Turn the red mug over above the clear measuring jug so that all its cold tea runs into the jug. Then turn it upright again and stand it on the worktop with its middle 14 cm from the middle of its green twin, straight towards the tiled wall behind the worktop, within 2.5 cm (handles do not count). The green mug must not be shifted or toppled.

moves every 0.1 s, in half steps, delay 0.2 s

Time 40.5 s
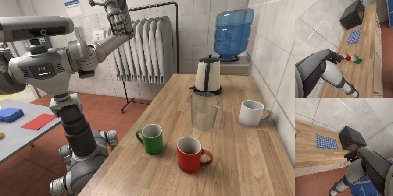C528 R402492351500600500535500406081t513490603i518589604m503590605r489590602l476588586e320474354 L465507423500600500465500594080t513510603i518411604m503411605r489410602l476412586e466511507

hold
Lt500501500i500498500
Lt500507497i500492496m500495498r500498499
Lt500514493i500488493m500490494r500492496l499496497
Lt499517489i500483489m500482488r500486492l499491493
Lt500515488i500484488m500487490r500485490l498485486
Lt499508492m500491493l499487488
Lt501504495i500493493m500494495r500494495l499491491
Li500497496m500496497r500495495
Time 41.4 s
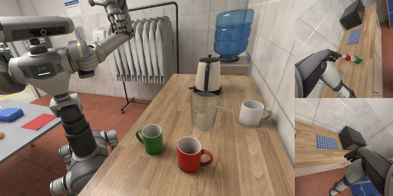C528 R401492351500600500535500406081t513490603i518589604m503590605r489590602l476588586e320474354 L465507423500600500465500594080t512529592i518394595m503394594r489395594l476403579e466511507

Lt501500500i500501500m500499500r500498498
L508504498498498501500t500497503i500507505m500505504r500506504l501505505
L521512492496492501500t500493506i500508506m500509507r500505504
L539524482493484504500t500490508i500504504m500505504r500505504
L555536474490478507500t500497503i500504503m500505504r500505504
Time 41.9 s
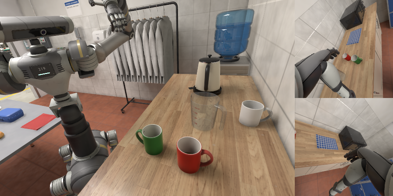C528 R401492351500600500535500406081t513490603i518589604m503590605r489590602l476588586e320474354 L467508422500600499462501593080t513528592i518396594m503394595r489395592l476402578e467512507

L565546464488474508500i500504503m500503503
L569552457486470508500t500500499m500503502
L568556449486468508500t500498502
L565558445485468506500m500501500
L562558442485468506500t500495503i500503502m500502501
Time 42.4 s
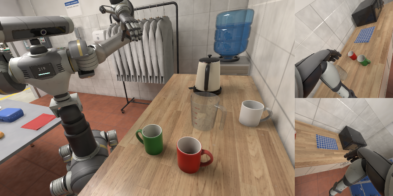C528 R402492351500600500535500406081t513490603i518589604m503590605r489590602l476588586e320474354 L482519413494599488443507582080t513523596i518401598m503400599r489400596l477404580e468516507

L559558439486468508500t499499501i501500500m500501500
L556560436488468508500i500499500m500499500
L552562435488468508500t500501499m500499500
L549562432488468508500
L547562432488468508500
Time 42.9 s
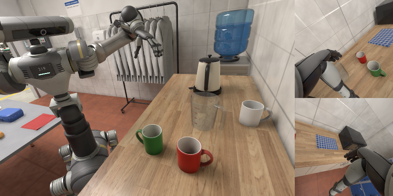C528 R402492351500600500535500406081t513490603i518589604m503590605r489590602l476588586e320474354 L498535397493596474421510560080t512521598i518401599m503400600r489400596l477404580e476514498

L544564431488466508500
L542564429489466505500
L539564428489468505500
L537564429488466508500
L536564429488466508500
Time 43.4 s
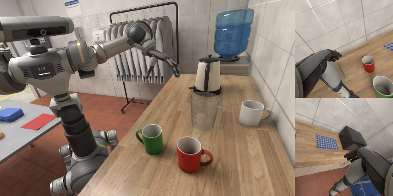C528 R402492351500600500535500406081t513490603i518589604m503590605r489590602l476588586e320474354 L511552377496592462406509532080t513520598i518400599m503400600r489400596l477404580e490524479

L534564430489466505500
L529566429491466505500
L527566430489466505500
L523560437489468505500e502560420
L520552446491472505500e498546430
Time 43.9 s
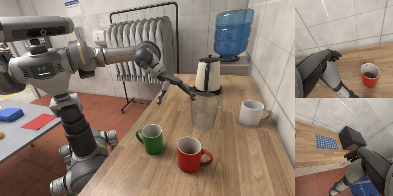C528 R402492351500600500535500406081t513490603i518589604m503590605r489590602l476588586e320474354 L520570358504588452400504500080t513520598i518400599m503400600r489400596l477404580e497545456

L515538458495480504500
L510528470496486501500
L505514482496492501500
L501506496
hold
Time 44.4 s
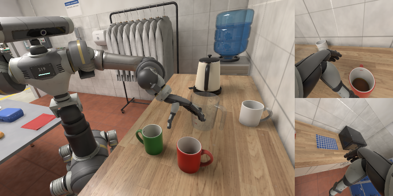C528 R402492351500600500535500406081t513490603i518589604m503590605r489590602l476588586e320474354 L525581345511585448402500480080t513520598i518400599m503400600r489400596l477404580e496554443

hold
L500502500
L499512496
L500524494
L502542485
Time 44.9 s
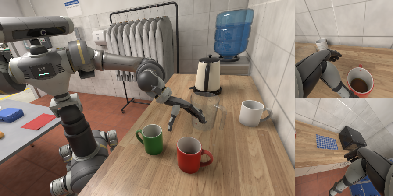C528 R402492351500600500535500406081t513490603i518589604m503590605r489590602l476588586e320474354 L525582345511585448402500479080t513520598i518400599m503400600r489400596l477404580e496554442

L504554478
L505554476
L504548478t500499501i500504502m500503501r500502501l500501501
L503540482t500497502m500501500r500504502l500502502
L502532487t500491504i500508503m500503501
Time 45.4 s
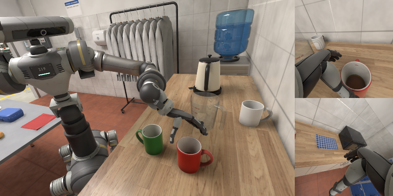C528 R402492351500600500535500406081t513490603i518589604m503590605r489590602l476588586e320474354 L526594340510585448402500480080t513520598i518400599m503400600r489400596l477404580e494560437

L504524491t500499500i500501501m500501501r500501501l499500500
L502520493t500495501i500503501r500503502l500502502
L501512496t500497501i500502501m500501500r500505503l500505503
Lt500495502i500504501m500502500r500506503l500505504
Li500503501
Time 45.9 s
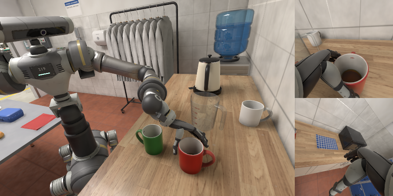C528 R401492351500600500535500406081t513490603i518589604m503590605r489590602l476588586e320474354 L526601337511585448402500480080t513516600i517406601m503403601r490404599l476407582e493563435

Lt500504499i500496498m500500501r500496498l500496497
Li500497500r500500501l500501501
Lt500504499i500501502m500503503r500505501l500504502
Li500507504m500507504r500510502l500508505
Li500511503m500510503r500511501l500509505
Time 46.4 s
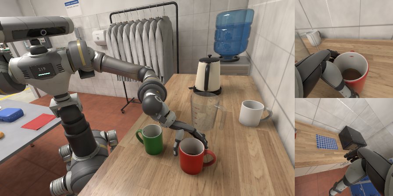C528 R401492351500600500535500406081t513490603i518589604m503590605r489590602l476588586e320474354 L526601337511585448402500480080t512517600i518405601m503404602r490407601l476409584e493563435

Li500511502m500511502r500511500l500506503
Li500509501m500511501r500511500l500505502
Li500496499m500511500r500505500l500504502
Lm500511500r500505500l500505501
Lt500490503i500496499m500499500r500496500l500497499
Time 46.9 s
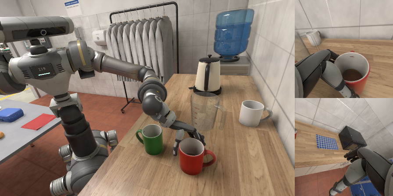C528 R402492351500600500535500406081t513490603i518589604m503590605r489590602l476588586e320474354 L526601337511585448402500479080t512518600i517421607m503419606r490424602l477422591e493563435

hold
Lt500490504i500504501m500496500r500497500l500496499
hold
Lt500495502l500501500
L502500499i500502500m500501500r500501500l500501501
